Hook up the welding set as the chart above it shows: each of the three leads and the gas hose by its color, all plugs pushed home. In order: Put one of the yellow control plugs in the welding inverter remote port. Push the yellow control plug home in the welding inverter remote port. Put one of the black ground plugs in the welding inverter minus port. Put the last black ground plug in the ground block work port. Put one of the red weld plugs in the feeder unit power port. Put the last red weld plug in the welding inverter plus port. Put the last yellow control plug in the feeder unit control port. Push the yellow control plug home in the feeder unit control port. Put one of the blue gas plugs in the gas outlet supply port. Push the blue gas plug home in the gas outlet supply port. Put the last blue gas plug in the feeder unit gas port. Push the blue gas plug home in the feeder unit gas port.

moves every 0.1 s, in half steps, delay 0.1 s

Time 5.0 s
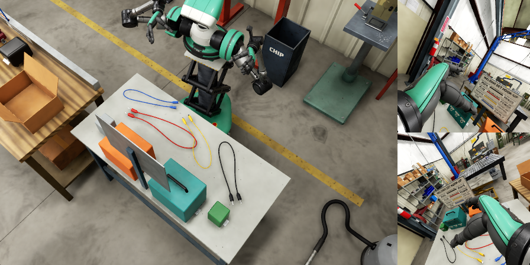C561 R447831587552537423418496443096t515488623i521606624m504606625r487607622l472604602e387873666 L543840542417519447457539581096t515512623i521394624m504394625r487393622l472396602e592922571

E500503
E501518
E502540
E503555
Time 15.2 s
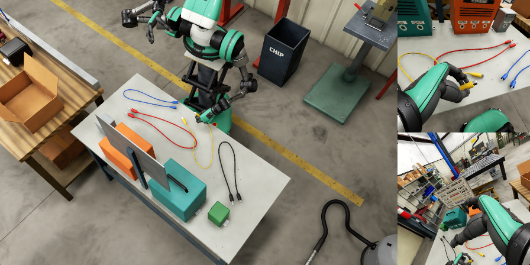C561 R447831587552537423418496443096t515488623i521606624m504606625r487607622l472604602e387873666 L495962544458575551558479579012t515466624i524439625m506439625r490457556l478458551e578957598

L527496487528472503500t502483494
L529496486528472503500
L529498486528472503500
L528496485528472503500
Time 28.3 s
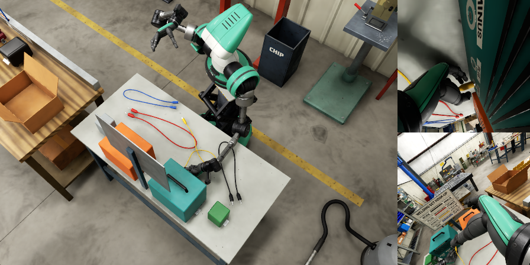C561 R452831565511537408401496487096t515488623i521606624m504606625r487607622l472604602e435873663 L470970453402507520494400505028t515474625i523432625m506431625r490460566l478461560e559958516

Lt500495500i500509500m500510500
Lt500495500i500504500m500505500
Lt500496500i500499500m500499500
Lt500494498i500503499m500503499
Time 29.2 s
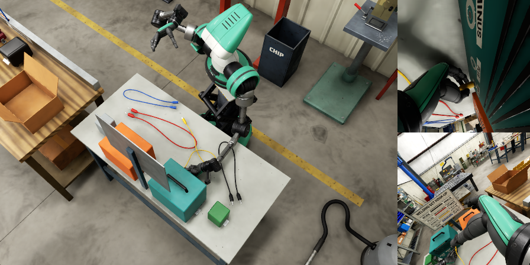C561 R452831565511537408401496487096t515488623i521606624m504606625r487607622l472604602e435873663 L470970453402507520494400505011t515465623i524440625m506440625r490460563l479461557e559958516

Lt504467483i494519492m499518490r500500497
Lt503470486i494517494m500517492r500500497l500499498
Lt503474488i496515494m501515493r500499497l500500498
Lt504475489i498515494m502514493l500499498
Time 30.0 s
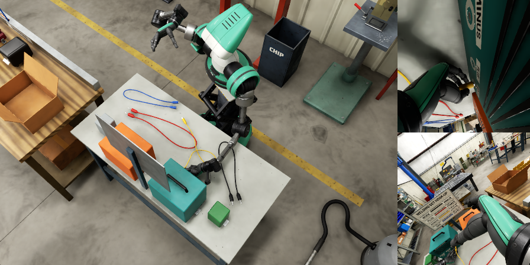C561 R452831565511537408401496487096t515488623i521606624m504606625r487607622l472604602e435873663 L470970452402507520493400505010t514465623i524439625m499441625r490459557l479459552e559957515

L485494489
L483494485i498522491m505520489r499499499
L483494485
Lt506464481i497521491m503519490
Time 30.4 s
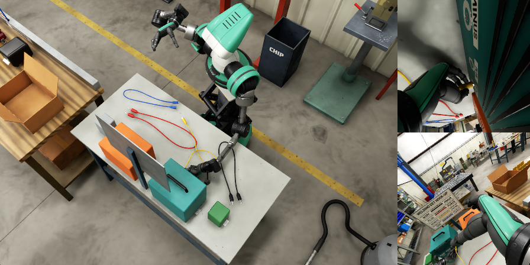C561 R453830566511537408401496487096t515488623i521606624m504606625r487607622l472604602e435873663 L469970451402508520493400505010t514464623i523439625m502441625r490458556l478458551e558957514

hold
hold
hold
L491494495
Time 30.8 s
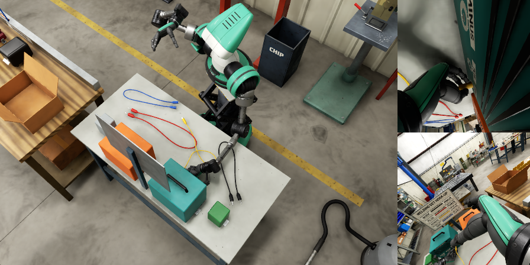C561 R452830566511537408401496487096t515488623i521606624m504606625r487607622l472604602e435873663 L468970451402508520493400504010t512464623i524439625m501440625r490458556l478458551e557956514

L494496499
L495498501
L498498503t506472487i497516494m504517491
Lt502490497i499506499m502505498
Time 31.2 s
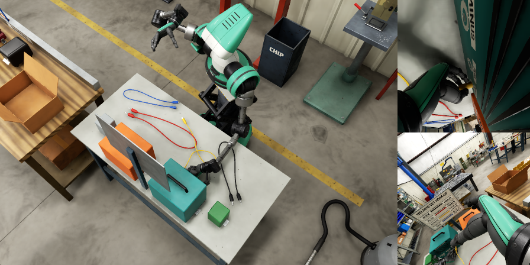C561 R452831565511537408401496487096t515488623i521606624m504606625r487607622l472604602e435873663 L469970451402508520493400505010t512464623i524439625m501440625r490458556l478458551e558957514

Lt499500500i500499500m499500500
Lt499501500i500499500m499499500
Lt499501499i500498499m499499499
L499500502t500502499i500498499m499498499
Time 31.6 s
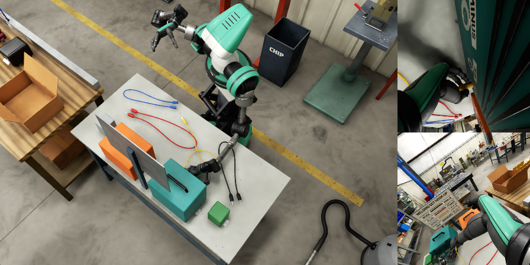C561 R452831565511537408401496487096t515488623i521606624m504606625r487607622l472604602e435873663 L468970451402507520493400505014t512466623i525437626m501438626r490458556l478458551e558957515

Lt500506500i499495500m499495500r500501501l500501501
Lt501507501i499494500m502493500r501503503
Lt502506502i499496501m504496500r500501506l501502505
Lt502503501i500499500m505498500r500501505l501501504
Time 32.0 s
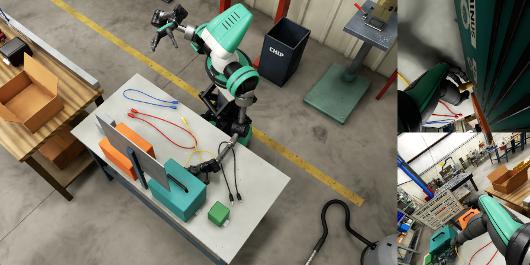C561 R452831566511537408401496487096t515488623i521606624m504606625r487607622l472604602e435873663 L468970451402507520494400505024t512471623i524432625m501433626r490459557l478459552e558957515

Li500501500m503500500l501502504
Lt501500500m502500500r500500502l500500504
Lr500500502
Lr500500502l500500502
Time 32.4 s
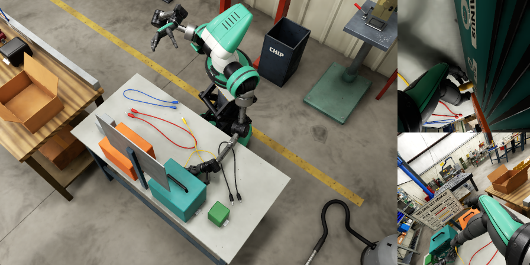C561 R452831565511537408401496487096t515488623i521606624m504606625r487607622l472604602e435873663 L468970451402507520494400505028t514474624i524431625m505431626r490460563l479461557e558957515

Lr500500502
L503498499r500500502l501500501
L512496495
L527494490
L542490488
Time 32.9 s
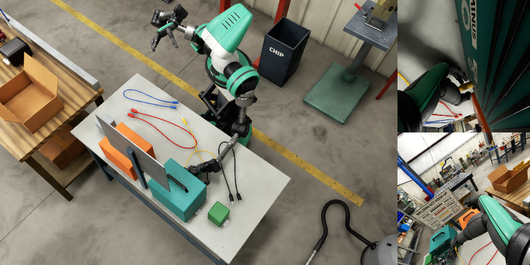C561 R452831565511537408401496487096t515488623i521606624m504606625r487607622l472604602e435873663 L469970451402507520494400505028t515474624i524432625m506431626r490460566l479461560e558957515

L552482491
L557462510498502499500
L555444528494502499500
L548438533483504497500
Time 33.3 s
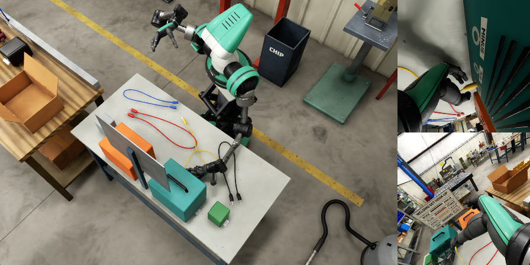C561 R452831565511537408401496487096t515488623i521606624m504606625r487607622l472604602e435873663 L479966450402508520493400505028t515474624i524432625m506431626r490460566l479461560e564957515

L538442527473508495500
L527452518465510493500
L517460510462510494500
L512468507462510494500
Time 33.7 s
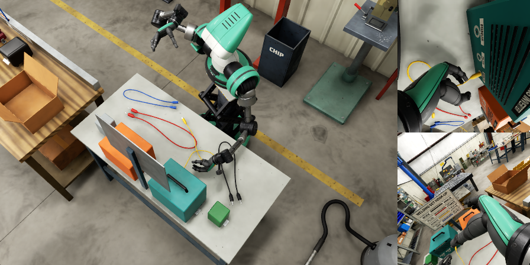C561 R452831566511537408401496487096t515488623i521606624m504606625r487607622l472604602e435873663 L487955456404515522490403523028t515474624i524432625m506431626r490460566l479461560e572958517

L510470506462510494500
L509474505462508494500
L510474503462508494500
L510476503462508494500
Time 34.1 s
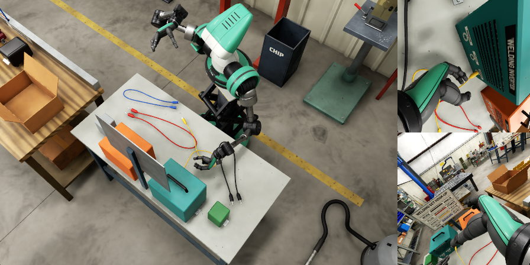C561 R452831565511537408401496487096t515488623i521606624m504606625r487607622l472604602e435873663 L490949457406526522488413549028t515474624i524432625m506431626r490460566l479461560e577957518

L509476505462510494500
L509478505464510495500
L509480505465508493500
L509480505462508494500
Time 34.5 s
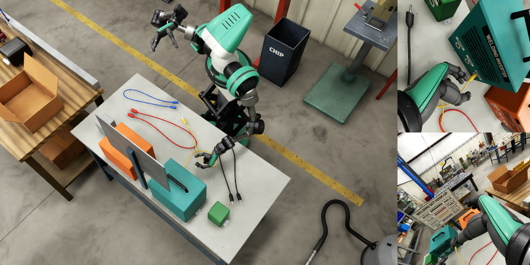C561 R452831565511537408401496487096t515488623i521606624m504606625r487607622l472604602e435873663 L492945458409536520488430570028t515474624i524432625m506431626r490460566l479461560e582956518

L509480505462508494500
L509480505462508494500
L509482505462508494500
L509482505462508494500
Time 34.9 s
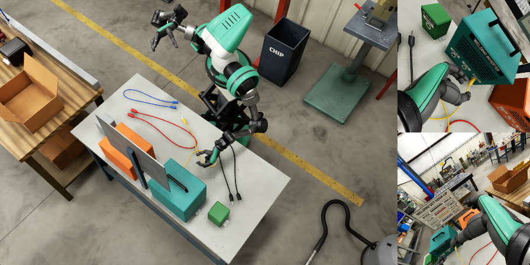C561 R452831565511537408401496487096t515488623i521606624m504606625r487607622l472604602e435873663 L494941458412546514489452587028t515474624i524432625m506431626r490460566l479461560e586955520

L508484507463508492500
L508484507463508492500e530492513
L509484505464510495500
L509486505466508494500
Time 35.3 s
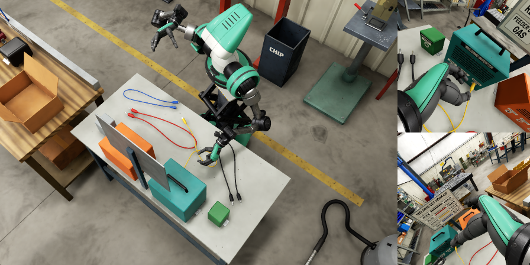C561 R452831565511537408401496487096t515488623i521606624m504606625r487607622l472604602e435873663 L495938459416554506493477597028t515474624i524432625m506431626r490460566l479461560e592954523

L509488505473506495500
L504492505479504497500
L503496502487504499500
hold
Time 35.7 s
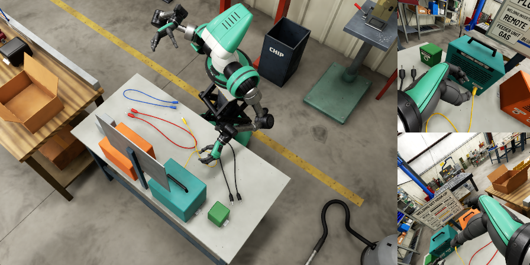C561 R452831565511537408401496487096t515488623i521606624m504606625r487607622l472604602e435873663 L497936460418557499497498600028t515474624i524432625m506431626r490460566l479461560e596953526

hold
hold
B500501501
B500505504
B499511509
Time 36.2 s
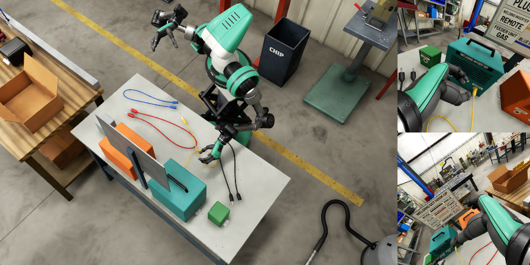C561 R452831565511537408401496487096t515488623i521606624m504606625r487607622l472604602e435873663 L497936460418557499498500600028t515474624i524432625m506431626r490460566l479461560e597953527

B498516514
B498522519
B497527523
L501500498 B497533528
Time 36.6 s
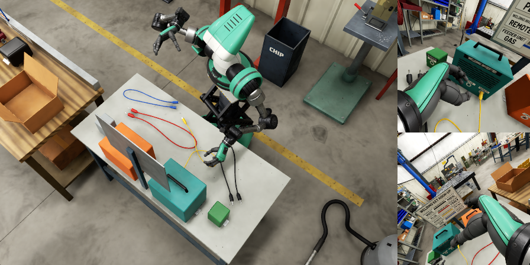C561 R457831558514537408402496483096t515488623i521606624m504606625r487607622l472604602e437873655 L506936454418557496494500600028t515474624i524432625m506431626r490460566l479461560e603953524

B496537532
B496542536
B494545540
B494549543
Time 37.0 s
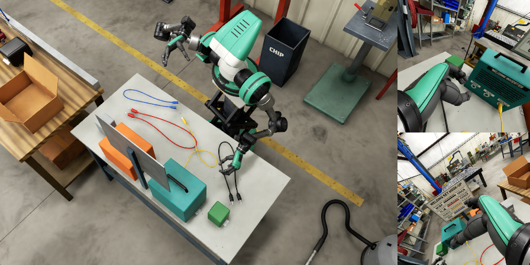C561 R470831539522537410403496475096t515488623i521606624m504606625r487607622l472604602e442873634 L528936440419557488486500599028t515474624i524432625m506431626r490460566l479461560e619953519

B493553546
B493556548
B493557550
B493559551
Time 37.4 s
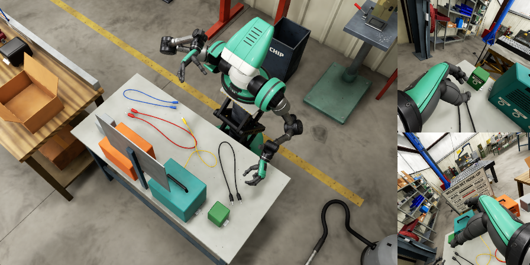C561 R493831514534537413407496462096t515488623i521606624m504606625r487607622l472604602e453873605 L563936423421557478473500596028t515474624i524432625m506431626r490460566l479461560e643953513

B493560552
B492560552
B492560553
B492560552
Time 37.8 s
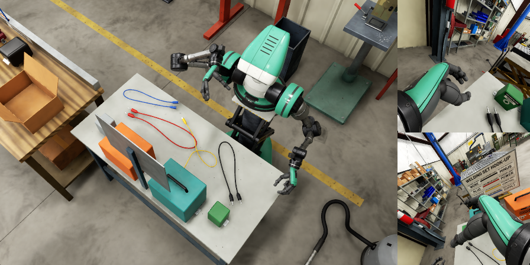C561 R522831489546537419414496449096t515488623i521606624m504606625r487607622l472604602e469873573 L605936410425557467459500591028t515474624i524432625m506431626r490460566l479461560e670953510

L501498502 B493559551
B493556549
B494554547
B494551544
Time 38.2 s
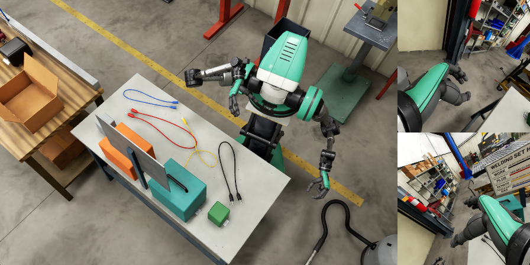C561 R555831469557537427422496437096t515488623i521606624m504606625r487607622l472604602e490873545 L648936403430557456447500585028t515474624i524432625m506431626r490460566l479461560e698953512

B494548542
B495544539
B496540535
B496536530
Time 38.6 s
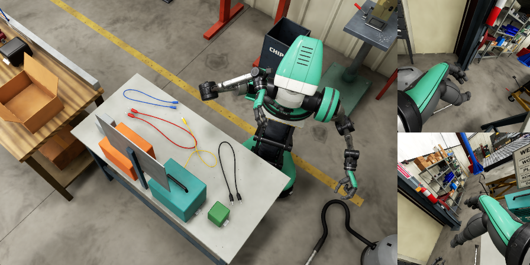C561 R583831457566537434430496428096t515488623i521606624m504606625r487607622l472604602e509873524 L684936402436557448437500578028t515474624i524432625m506431626r490460566l479461560e720953516

B497531526
B498525522
B498519517
B498514512
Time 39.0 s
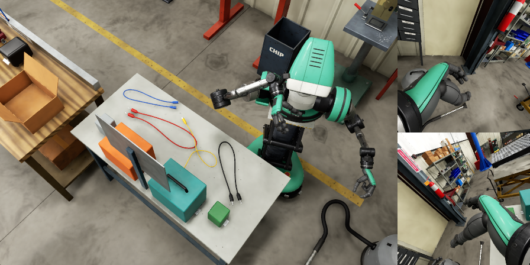C561 R603831451570537439436496423096t515488623i521606624m504606625r487607622l472604602e524873511 L708936404440557444431500572028t515474624i524432625m506431626r490460566l479461560e735953520

B499509507
hold
hold
hold
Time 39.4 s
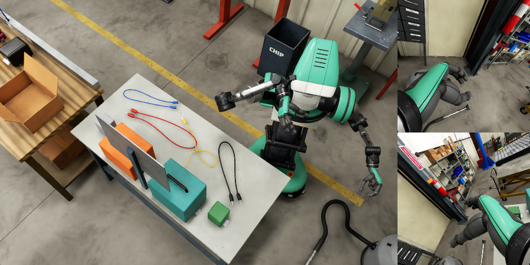C561 R609831449572537441438496422096t515488623i521606624m504606625r487607622l472604602e529873508 L715936405442557442429500571028t515474624i524432625m506431626r490460566l479461560e739953522

hold
Ri501500500r500495501
Rm501500500r500472499l501485506
Ri502500500m502500500r501440477l505454502
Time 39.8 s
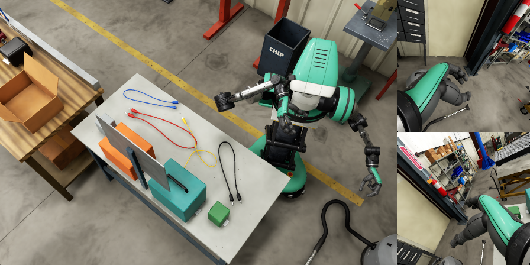C561 R608831449572537441438496422096t515488623i521606624m504606625r487606622l472604602e529873508 L714936405442557442429500571028t515474624i524432625m506431626r490460566l479461560e739953522

Rr502442452l507437477
Rr505468448l506454454
Rr502494469l504483460
Rr500500489l501499482
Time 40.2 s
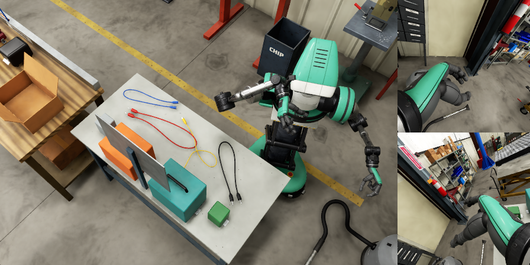C561 R608831449572537441438496422096t515488623i523606624m506606625r490540578l478539582e529873508 L714936405442557442429500571028t515474624i524432625m506431626r490460566l479461560e739953522

Rl500501494
Rl500501497
R504500499501498498500r500500499l500501497
R510502499502494491500
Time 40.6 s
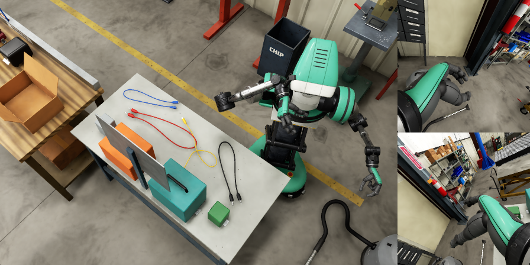C561 R608831449572537441438496422096t515488623i523606624m506606625r490540567l478539561e529873508 L714936405442557442429500571028t515474624i524432625m506431626r490460566l479461560e739953522

R520506497504490484500l501500499
R528510496508486477500e497514497
R536510496512482468500e498512499
R541510499515478458500e496518499
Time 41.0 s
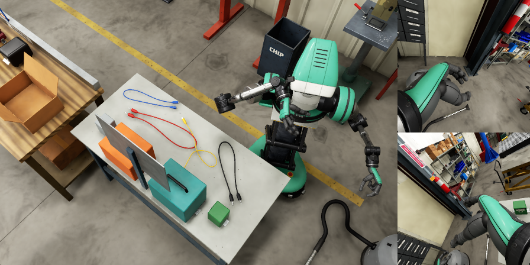C561 R612832449579531447443505418096t515488623i523606624m506606625r490540566l479539560e529875507 L714936405442557442429500571028t515474624i524432625m506431626r490460566l479461560e739953522

R546508502520474451500e494530493
R547508504524470444500e496534493
R548504507530468436500e496534495
R546500510537466425500e495538497
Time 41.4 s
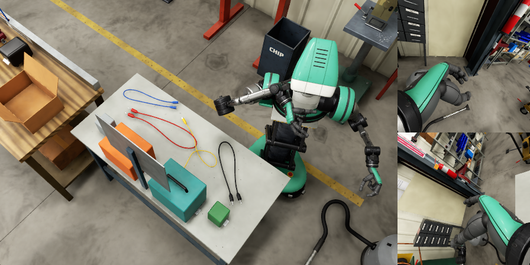C561 R622833450593508465464533413096t515488623i523606624m506606625r490540566l479539560e528880506 L714936405442557442429500571028t515474624i524432625m506431626r490460566l479461560e739953522

R539492512546464419500e496544495
R528486511552462413500e497546497
R512478507561462406500e494550502
R496476499568460400500e495550505
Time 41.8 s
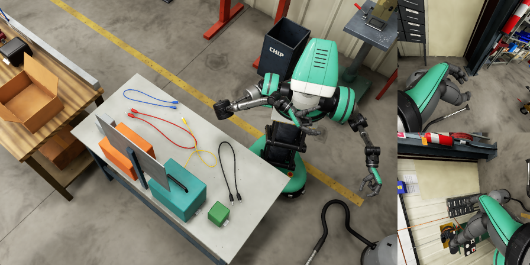C561 R630829453592464483513566426096t515488623i523606624m506606625r490540566l479539560e527888505 L714936405442557442429500571028t515474624i524432625m506431626r490460566l479461560e739953522

R476472488574458394500e497556505
R458474474579458391500e499558504
R439482461583458388500
R423496447584458383500
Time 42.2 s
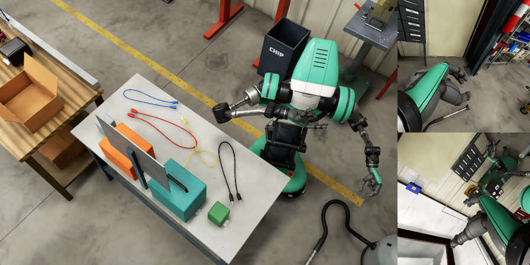C561 R625822451553420471576560476096t515488623i523606624m506606625r490540566l479539560e526898506 L714936405442557442429500571028t515474624i524432625m506431626r490460566l479461560e739953522

R406514433585458381500
R393538420584458377500e506562515
R384564412581462374500e507562519
R382592411577468373500e506558523
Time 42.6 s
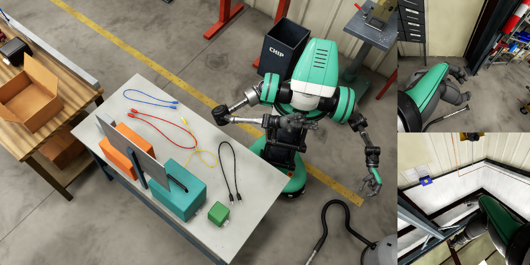C561 R606825436502430429597484519096t515488623i523606624m506606625r490540566l479539560e526909509 L714936405442557442429500571028t515474624i524432625m506431626r490460566l479461560e739953522

R383618416572476372500e505552526
R388642425566486373500e506548528
R393662438561494375500e506546529
R402678455558504380500e506540529
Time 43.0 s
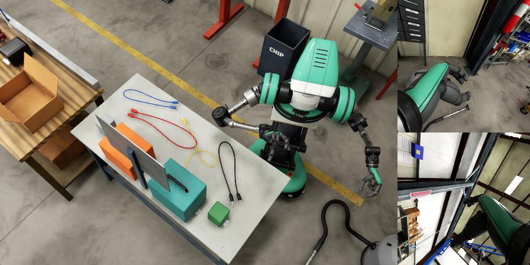C561 R582849417480487403543410503096t515488623i523606624m506606625r490540566l479539560e527920514 L714936405442557442429500571028t515474624i524432625m506431626r490460566l479461560e739953522

R416688474553512385500e506538529
R428688495550522395500e508534527
R439686513546528404500e508530527
R452678530543534415500e508526527
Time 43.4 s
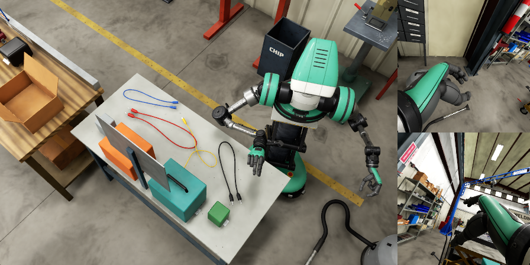C561 R564888411487540409465412467096t515488623i523606624m506606625r490540566l479539560e528928521 L714936405442557442429500571028t515474624i524432625m506431626r490460566l479461560e739953522

R462664544540538427500e507524525
R471648554537540438500e508522523
R479632558533538447500e506520521
R485612558530536458500e505516517
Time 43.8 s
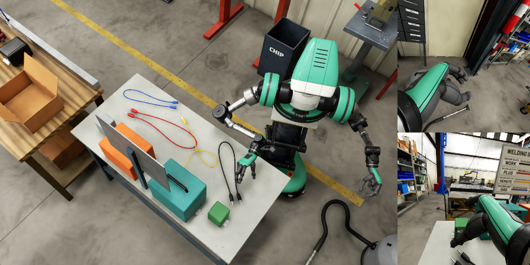C561 R556922419496568427419455462096t515488623i523606624m506606625r490540566l479539560e529933527 L714936405442557442429500571028t515474624i524432625m506431626r490460566l479461560e739953522

R489594557526532468500e504512515
R491574550524528475500e505510511
R495556543519522480500e505508509
R497538532513516486500e504506505
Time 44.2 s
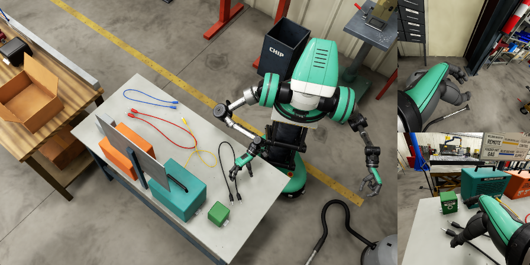C561 R554943431500580441404483477096t515488623i523606624m506606625r490540566l479539560e530935531 L714936405442557442429500571028t515474624i524432625m506431626r490460566l479461560e739953522

R497522519509510493500e501504504
R498510509
R501502502502502499500
hold
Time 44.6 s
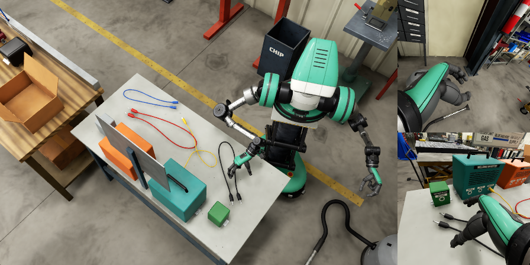C561 R553949436500584446402490484096t515488623i523606624m506606625r490540566l479539560e531936532 L714936405442557442429500571028t515474624i524432625m506431626r490460566l479461560e739953522

hold
hold
hold
R484532482t500504501i500492501m500496500
R469566463500498500500t500510501i500487501m500490500
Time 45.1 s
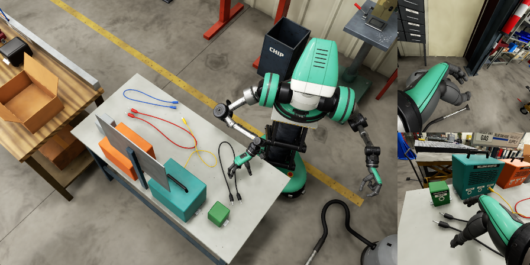C561 R553949436500584446402490484096t515488623i523606624m506606625r490540566l479539560e531936532 L714936405442557442429500571028t515474624i524432625m506431626r490460566l479461560e739953522

R460586453t500511501i500486500m500488500
R461580457t500512500i501488500m500488500e508510500
R476552473t500512500i501488500m500488500e503504497
R491520490t500512500i500487500m500488500
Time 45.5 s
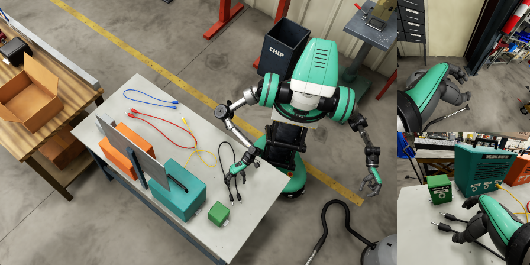C561 R546963427501585447402491483076t515500624i523589625m506594625r490540566l479539560e533939532 L714936405442557442429500571028t515474624i524432625m506431626r490460566l479461560e739953522

Rt500513500i500488500m500488500
Rt500511500i500488500m500488500
Rt500510500i500495500m500488500
Rt500509500i500496500m500495500
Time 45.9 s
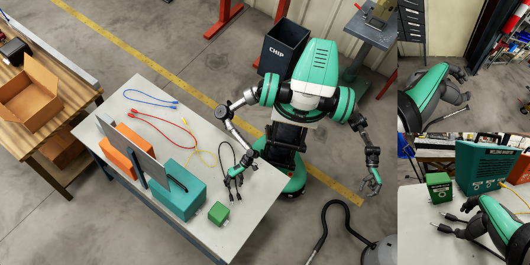C561 R545966426501584446402490483045t515515624i524573625m506578625r490540566l479539560e533939532 L714936405442557442429500571028t515474624i524432625m506431626r490460566l479461560e739953522

Rt500503500m500495500
Rt500503500
Rt500505499i499497499m500496499l500500499
Rt499500500i500499500m500499500l500499500
